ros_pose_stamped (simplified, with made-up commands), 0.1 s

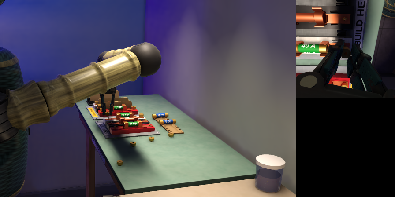R 612 317 72, 1 0 -100, -92 39 -1, 18. Base. Camera -19 -1398 621, 42 87 -26, 90 -43 3
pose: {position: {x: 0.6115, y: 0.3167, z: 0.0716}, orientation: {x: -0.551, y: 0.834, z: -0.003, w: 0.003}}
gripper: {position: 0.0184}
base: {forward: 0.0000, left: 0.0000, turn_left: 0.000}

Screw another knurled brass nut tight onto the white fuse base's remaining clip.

pose: {position: {x: 0.6118, y: 0.3146, z: 0.0715}, orientation: {x: -0.551, y: 0.834, z: -0.004, w: 0.003}}
gripper: {position: 0.0127}
base: {forward: 0.0001, left: 0.0000, turn_left: 0.000}
